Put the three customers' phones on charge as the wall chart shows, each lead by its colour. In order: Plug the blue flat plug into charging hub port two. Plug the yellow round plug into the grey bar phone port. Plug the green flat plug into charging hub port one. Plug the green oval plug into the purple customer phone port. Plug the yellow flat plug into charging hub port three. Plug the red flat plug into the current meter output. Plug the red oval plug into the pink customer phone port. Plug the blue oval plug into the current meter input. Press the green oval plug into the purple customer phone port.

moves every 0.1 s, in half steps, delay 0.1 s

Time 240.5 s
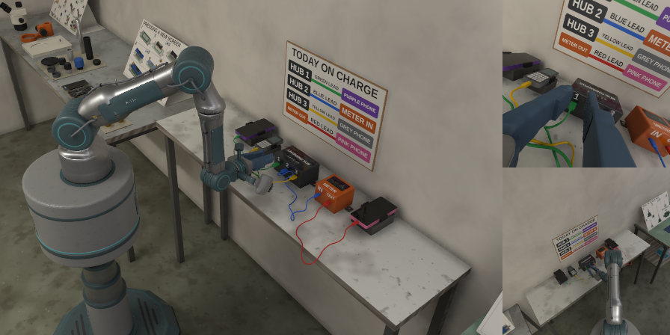C536 R519764636569517570572488432024e463659592

R445506585499490503500
R445506583499490503500
R443508584499490503500
R444506586499490503500
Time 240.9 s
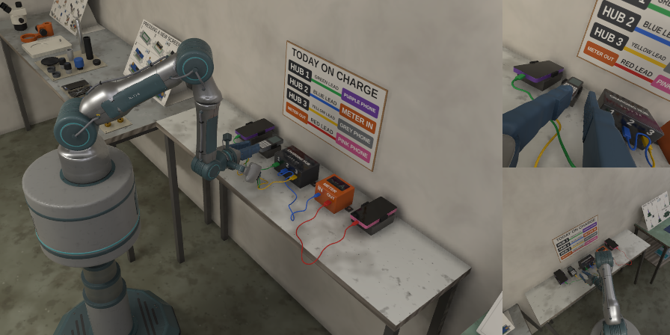C536 R507766654564520574577490437024e461659606

R444506586499490503500
R446506583499490503500
R448506577499490503500
R453504570499492503500
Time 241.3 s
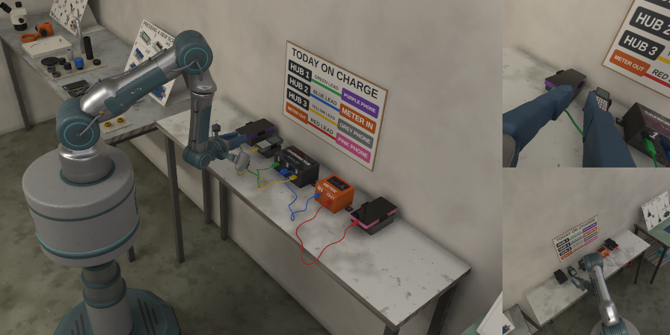C536 R495768672558522578581491442024e457660622

R464502553498494501500
R478502532500496500500
R489500513
R496498502500498500500
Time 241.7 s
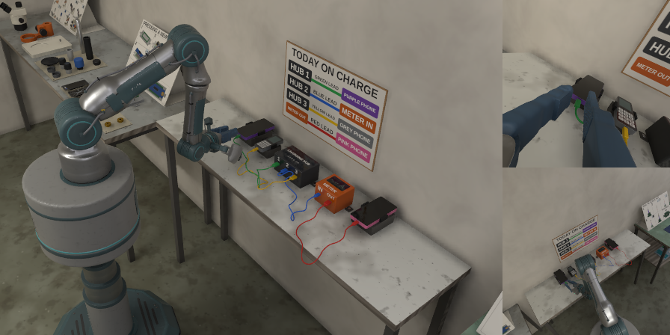C536 R489769682555522580583491445024e454660630

hold
hold
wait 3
R499498498
hold
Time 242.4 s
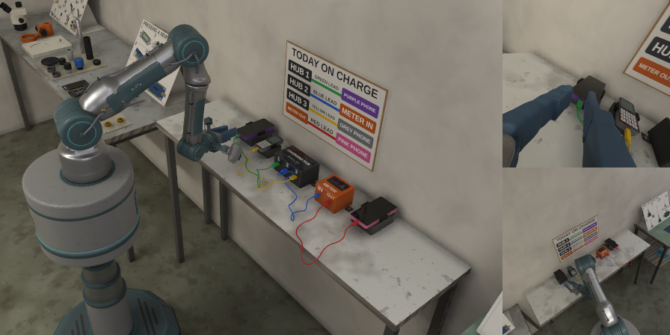C536 R489769682555523581584491446024e454660629

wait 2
R500502500
R502508504
R503514505
R505520506
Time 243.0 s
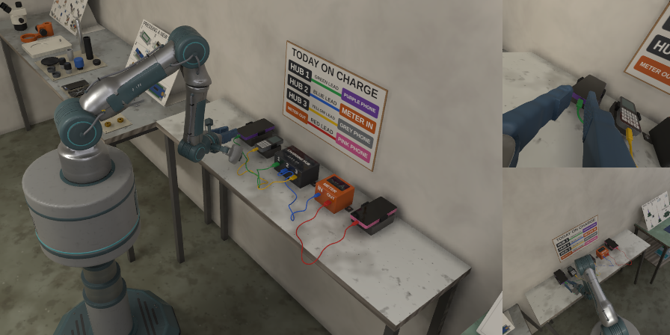C536 R489771683555523581584491446024e455662630

R505522506
R503520505
R502512504
R501506502
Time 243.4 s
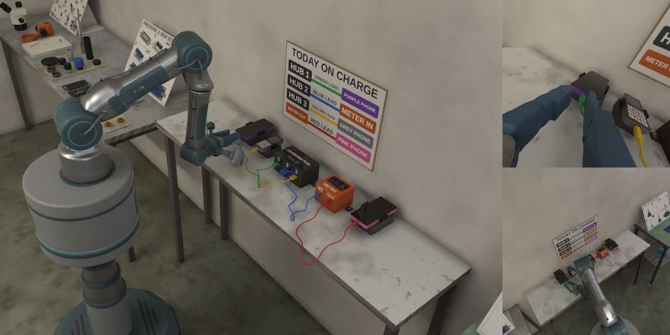C536 R490776684555523581584491446024e457667632

hold
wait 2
R497498499
R496498502
R496498505
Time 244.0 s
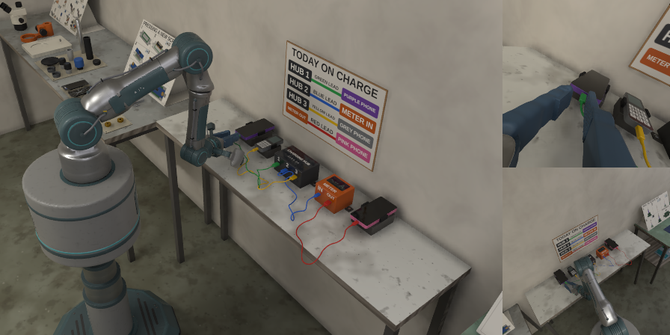C536 R490776684555523581584491446024e457667632

hold
R498498501
R498498501
hold
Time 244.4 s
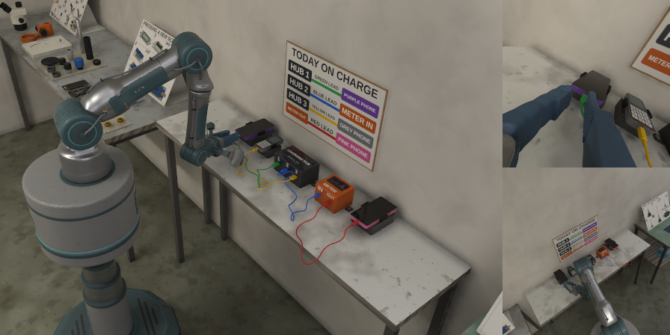C536 R490777685555523581584491446024e456667633

hold
hold
R500496500
R501496502
R501498502
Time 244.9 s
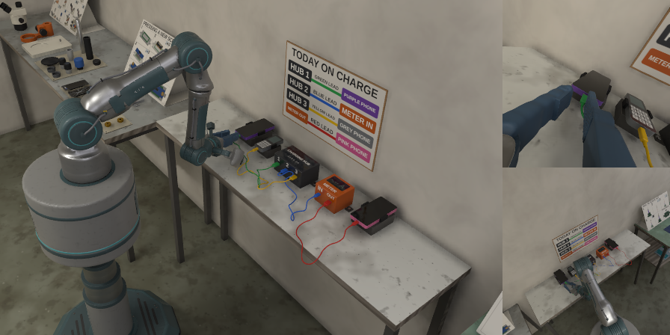C536 R490776685555523581584491446024e456667633

R500498504
R499498507
hold
R497496508
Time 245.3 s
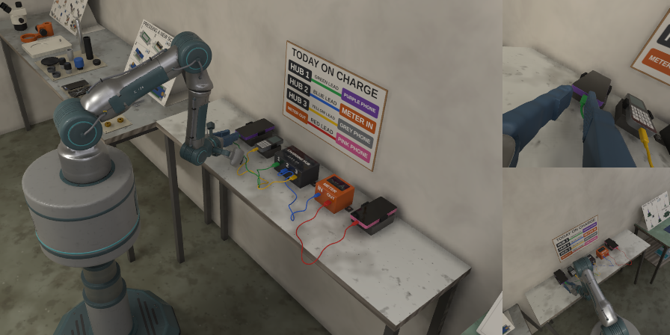C536 R490777686555523580584491446024e456667634

R497496508
hold
R501498506
hold
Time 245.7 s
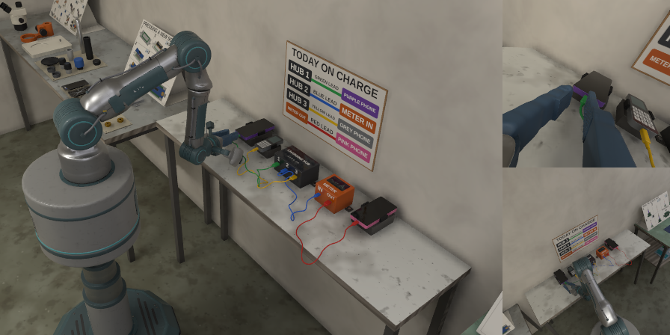C536 R489776686555523580583491446024e455667634

hold
hold
R505498509
R507498510
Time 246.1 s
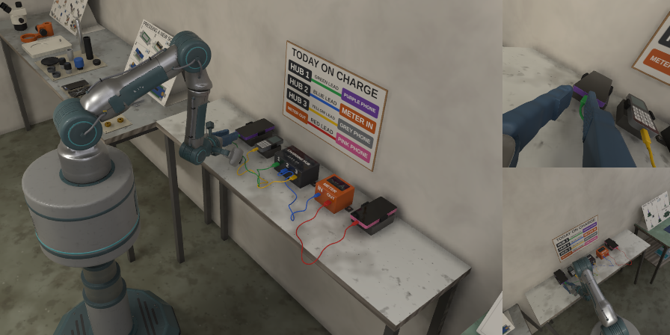C536 R489777686555523580584491446024e455667634

R510496511502500499500
hold
hold
R510498511
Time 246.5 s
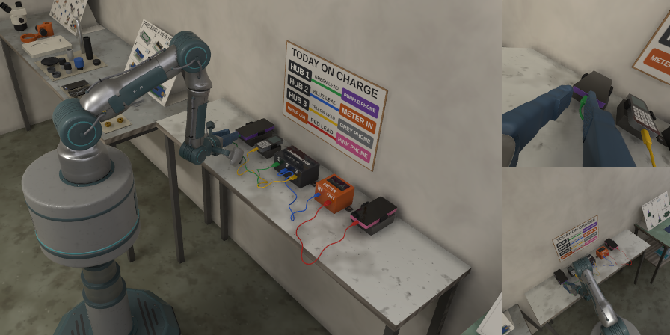C536 R490776686555523580584492446024e455667634

R511498512
hold
R511496512
hold
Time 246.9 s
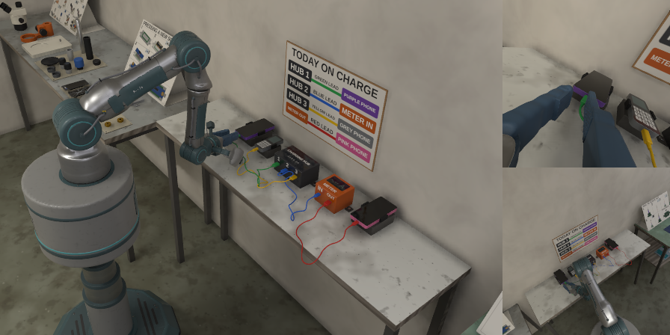C536 R490777686555524580584492446024e455667634

hold
R498496501502500499506
hold
R497494499501500497500
R494488497
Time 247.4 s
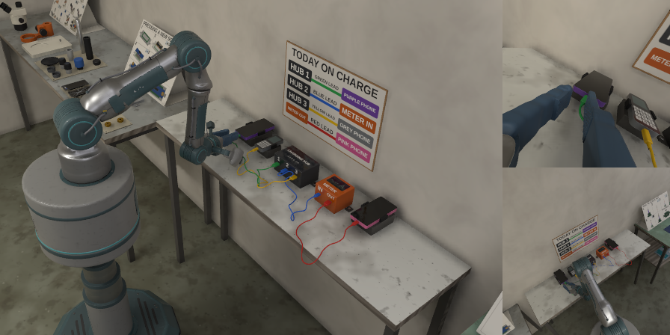C536 R490777686555523581584492446030e455667634

R486476491
R478464484
R467452477
R459444470500500500540
